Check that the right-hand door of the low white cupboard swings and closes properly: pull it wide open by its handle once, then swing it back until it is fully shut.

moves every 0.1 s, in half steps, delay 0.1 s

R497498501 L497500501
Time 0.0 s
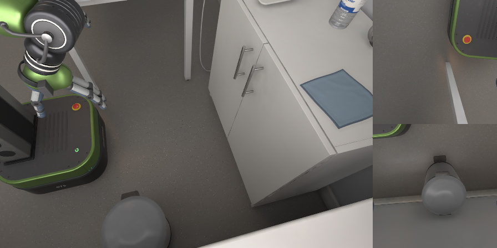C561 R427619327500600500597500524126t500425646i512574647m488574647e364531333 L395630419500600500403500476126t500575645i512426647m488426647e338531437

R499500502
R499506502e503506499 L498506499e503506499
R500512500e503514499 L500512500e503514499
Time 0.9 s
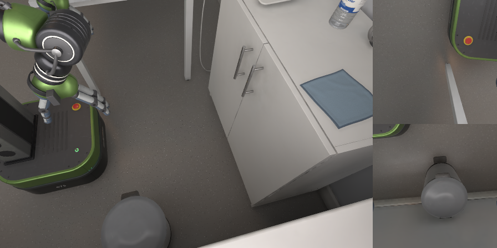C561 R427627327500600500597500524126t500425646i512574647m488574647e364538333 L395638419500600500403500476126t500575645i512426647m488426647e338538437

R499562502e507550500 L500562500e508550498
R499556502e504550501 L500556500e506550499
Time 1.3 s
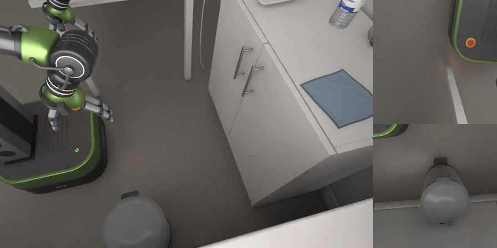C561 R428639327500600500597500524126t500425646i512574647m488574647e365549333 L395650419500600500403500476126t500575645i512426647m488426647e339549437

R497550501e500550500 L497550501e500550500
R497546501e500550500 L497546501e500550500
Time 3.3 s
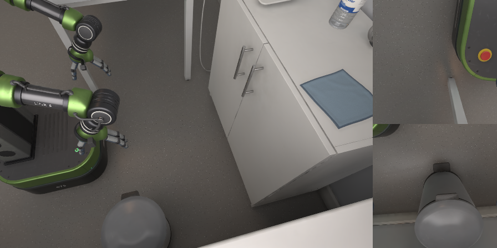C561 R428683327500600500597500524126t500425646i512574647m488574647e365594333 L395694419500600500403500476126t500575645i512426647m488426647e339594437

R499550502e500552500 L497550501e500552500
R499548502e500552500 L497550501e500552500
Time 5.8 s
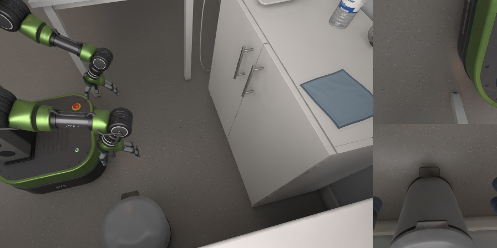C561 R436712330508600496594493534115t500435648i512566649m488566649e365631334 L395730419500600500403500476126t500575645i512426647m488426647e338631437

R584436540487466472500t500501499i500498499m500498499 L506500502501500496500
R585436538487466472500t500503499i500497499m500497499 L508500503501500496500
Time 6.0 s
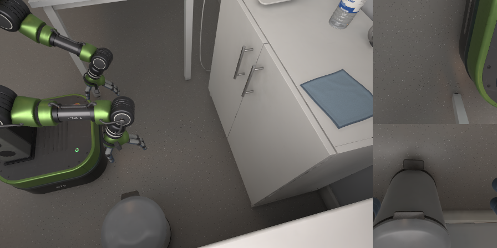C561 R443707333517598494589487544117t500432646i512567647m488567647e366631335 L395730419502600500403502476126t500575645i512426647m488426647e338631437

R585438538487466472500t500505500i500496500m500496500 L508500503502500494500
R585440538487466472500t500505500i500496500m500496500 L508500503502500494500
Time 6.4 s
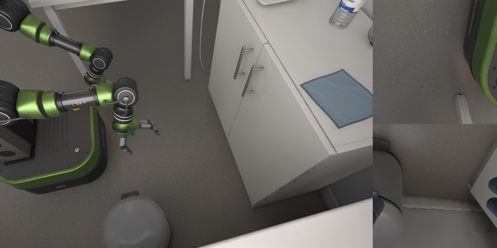C561 R459696340534593491575478563108t500437646i512562647m488562647e369630337 L397730419505600501403505476126t500575645i512426647m488426647e338631437

R585446538487466472500t500505500i500495500m500495500 L511500502502500494500
R584448537487466472500t500505500i500495500m500495500 L512500503502500494500
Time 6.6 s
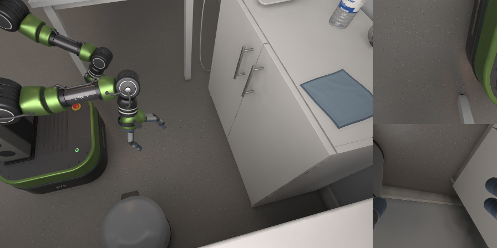C561 R467691343543590492566475571102t500440646i512559647m488559647e371630338 L398729420506600502403506476126t500575645i512426647m488426647e337631438

R585450538487466472500t500505500i500495500m500495500 L512500503502500494500
R584450537487466472500t500505500i500495500m500495500 L512498503500500493500
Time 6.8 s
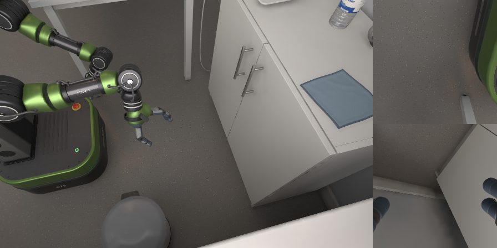C561 R475686347551586493556473578096t500443646i512557647m488557647e374629340 L399730420508600502403508476126t500575645i512426647m488426647e337631438

R585452538486466471500t500505500i500495500m500495500 L512498503501500491500
R584454537486466471500t500505500i500495500m500495500 L511500502
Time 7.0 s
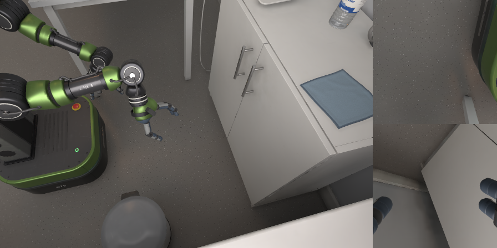C561 R483682350558581496545472585090t500446646i512554647m488554647e376628341 L400730420510599502403510476126t500575645i512426647m488426647e337631438

R584456537487466472500t500504500i500495500m500495500 L509500504503500492500
R584458537487466472500t500505500 L509500504502500494500
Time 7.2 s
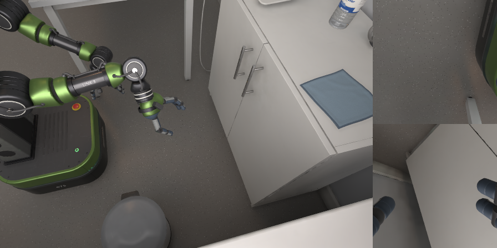C561 R492677354567574500531473591083t500450646i512550647m488550647e380627343 L402730420513599503404513476126t500575645i512426647m488426647e337631438

R586458536487466472500t500515499i500489500m500489500 L511500502502500494500
R586460536487466472500t500505500i500495500m500495500 L511500502502500494500
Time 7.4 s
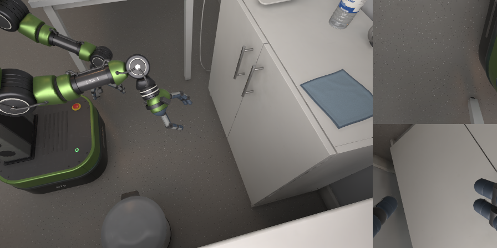C561 R498674357571570503522474594079t500452646i512548647m488548647e381626343 L403730421514599503404515477126t500575645i512426647m488426647e337631438

R586462536487466472500t500502500i500496500m500496500 L511500502502500494500
R585464535487466472500t500504500i500496500m500496500 L509498504502500494500
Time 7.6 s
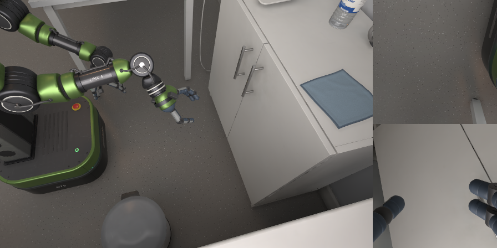C561 R508669361577563509507477597066t500459645i512542647m488542647e386624345 L404730421516599504404517477126t500575645i512426647m488426647e337631438

R585464535487466472500t500502500i500497500m500497500 L509498504502500494500
R585466535487466472500t500505500i500496500m500496500 L508498503502500494500
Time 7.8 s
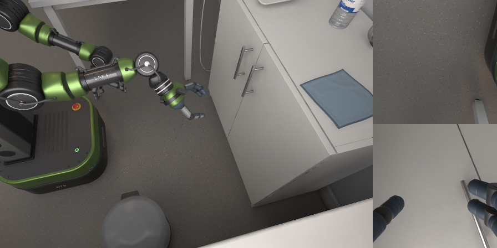C561 R514667363580559513498480598065t500459645i512542647m488542647e388624345 L405730421518598504404518477126t500575645i512426647m488426647e337631438

R586468534487466472500t500514498i500489499m500489499 L508500503
R586470534487466472500t500504500i500495500m500495500 L506500502501500496500
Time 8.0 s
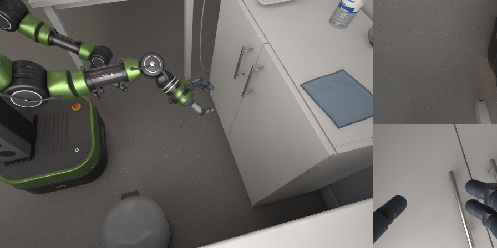C561 R524663367583551521484486598058t500463645i512539647m488539647e394620347 L406730422520598505405520477126t500575645i512426647m488426647e336631438

R580474532489470473500t500502500 L506500502501500496500
R570478528490472476500t500499501i500497500m500497500
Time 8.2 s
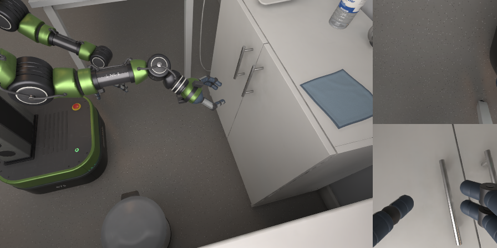C561 R530661370584547526475490596047t500470645i512533646m488533646e397619347 L406730422520598505405521477126t500575645i512426647m488426647e336631438

R553482521492478483500t500504500i500497500m500497500 L503498499
R538488516495484487500t500501500
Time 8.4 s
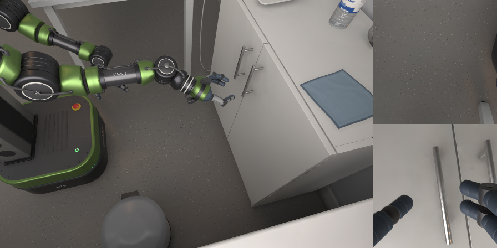C561 R538659373585540534465497593047t500468645i512533646m488533646e405614348 L407730422522597505405522477126t500575645i512426647m488426647e336631438

R520492509t500505499i500496499m500496499
R508494506498496496500t500498500i500499500m500499500
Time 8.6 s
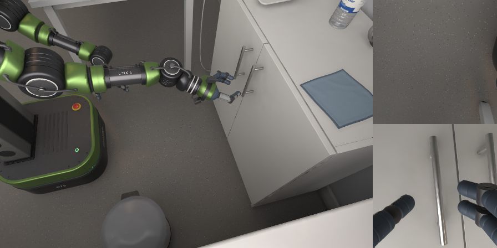C561 R541658374585538536461499592044t500470645i512531646m488531646e406612348 L407730422522597505405522477126t500575645i512426647m488426647e336631438

R500496500
hold
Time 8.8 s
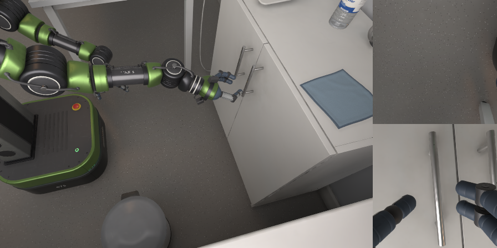C561 R542658375585537537460500592041t500471645i512530646m488530646e408611348 L407730422522597505405522477126t500575645i512426647m488426647e336631438

hold
hold
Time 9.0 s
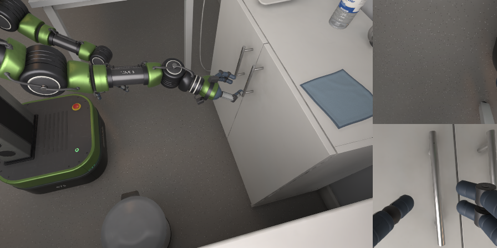C561 R542658375585537537459500591045t500468645i512530646m488530646e408611348 L407730422522597505405522477126t500575645i512426647m488426647e336631438

hold
R497496501
R496496499
hold
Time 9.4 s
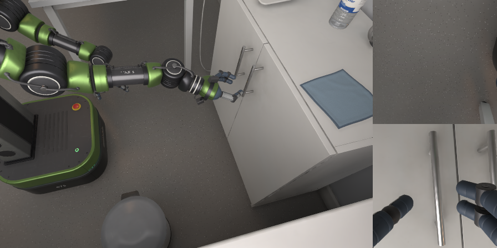C561 R542658375585537537460500591045t500468645i512530646m488530646e407611348 L407730422522597505405522477126t500575645i512426647m488426647e336631438

hold
hold
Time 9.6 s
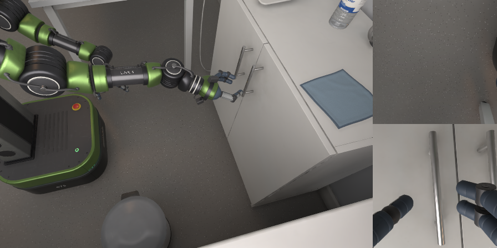C561 R542658375585537537460500591045t500468645i512530646m488530646e407612348 L407730422522597505405522477126t500575645i512426647m488426647e336631438

L500500500
R497496501 L500504500
Re498512499 L500510500e500510500
Re496524499 L499518502e500522500
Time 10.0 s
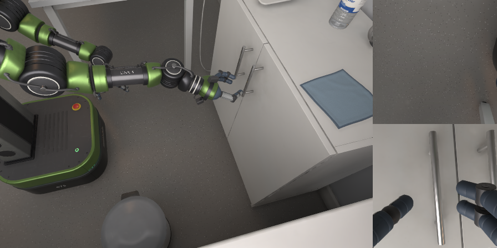C561 R541658375585537537460500591045t500468645i512530646m488530646e407612348 L407730422522597505405522477126t500575645i512426647m488426647e337631438

R498496499e492536497 L497526501e497532501
Re492542497 L497534501e498536499
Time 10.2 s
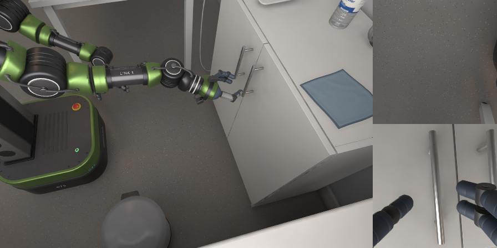C561 R541658375585537537460500591045t500468645i512530646m488530646e406614348 L407731422522597505405523477126t500575645i512426647m488426647e337633438

Re492548497 L498540499e500542500
Re494552498 L500544500e500546500
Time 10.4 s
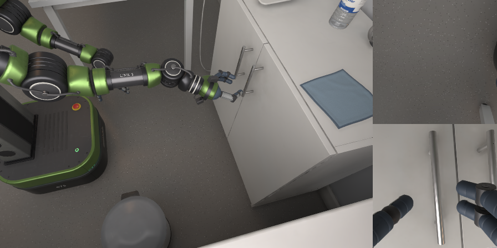C561 R541657375585537537460500591045t500468645i512530646m488530646e406617348 L407734422522597505405522477126t500575645i512426647m488426647e336636438

Re494554498 L500546500e500550500
Re496554499 L500546500e500550500
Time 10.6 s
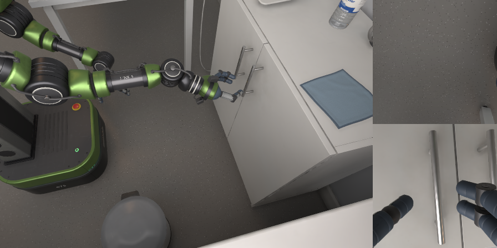C561 R542657375585537537460500591045t500468645i512530646m488530646e405622348 L407738422522597505405522477126t500575645i512426647m488426647e336640438

R499498502e498550499 L500546500e500548500
Re500546500 L500544500e500546500
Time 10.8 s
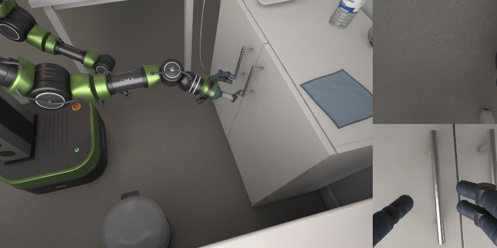C561 R542657375585537537460500591045t500468645i512530646m488530646e404629347 L407744422522597505405522477126t500575645i512426647m488426647e336646438

Re500540500 L500540500e500540500
R497498501e500534500 L500534500e500534500
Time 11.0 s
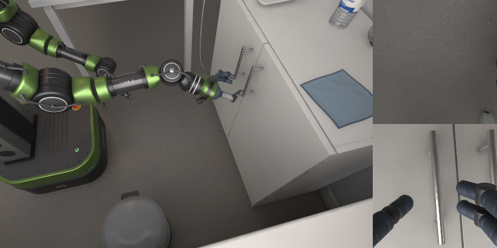C561 R542657375585537537460500591045t500468645i512530646m488530646e404631347 L407747422522597505405522477126t500575645i512426647m488426647e336648438

Re500524500 L500526500e500526500
L500516500e500516500
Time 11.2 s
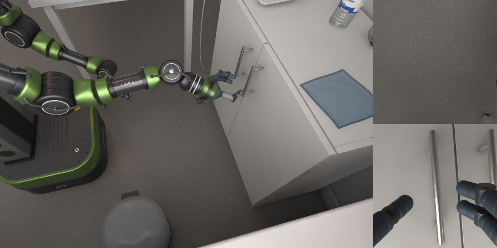C561 R542657375585537537460500591045t500468645i512530646m488530646e404635347 L407750422522597505405522477126t500575645i512426647m488426647e336652438

hold
hold
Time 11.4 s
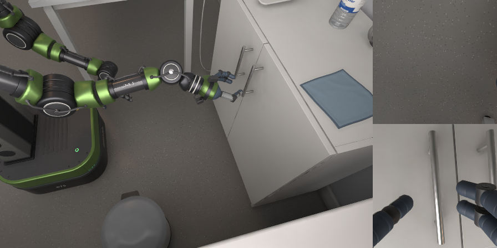C561 R541657375585537537459500591045t500468645i512530646m488530646e403637347 L407752422522597505405523477126t500575645i512426647m488426647e336654438

hold
R514500507t500504500i500497500m500497500
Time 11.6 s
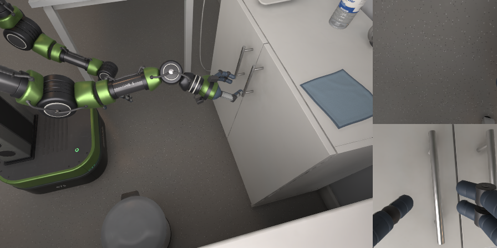C561 R541657375585537537459500591045t500468645i512530646m488530646e403637347 L407752422522597505405523477126t500575645i512426647m488426647e336654438

R532500517t500505499i500496499m500496499
R554498527t500502500i500497500m500497500
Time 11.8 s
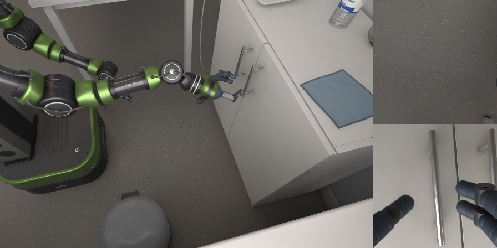C561 R543657375585537537460500591042t500470645i512529646m488529646e404637348 L407752422522597505405522477126t500575645i512426647m488426647e336654438

R565498532502502501500t500507500i500492500m500492500
R564498531t500502500i500499500m500499500 L498500499
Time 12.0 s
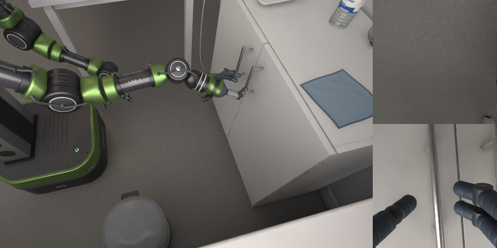C561 R548658378585537537460500591038t500472645i512527646m488527646e409633349 L407752422522597505405522477126t500575645i512426647m488426647e336654438

R553498526t500510498i500493499m500493499
R538498518t500504500i500496500m500496500
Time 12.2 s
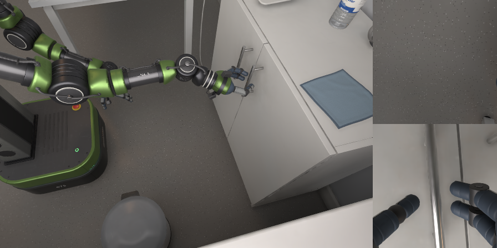C561 R555658381585537537460500592030t500477644i512524646m488524646e418623353 L407752422522597505405522477126t500575645i512426647m488426647e336654438

R525496512t500503501
R513496506t500502502i500497501m500497501
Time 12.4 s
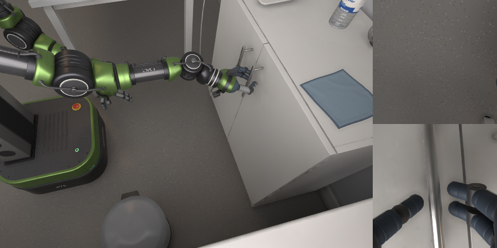C561 R557658382585537537460500592024t500480644i512521646m488521646e421620354 L407752422522597505405522477126t500575645i512426647m488426647e336654438

Rt500503501i500496501m500496501
Rt500505500i500496500m500496500
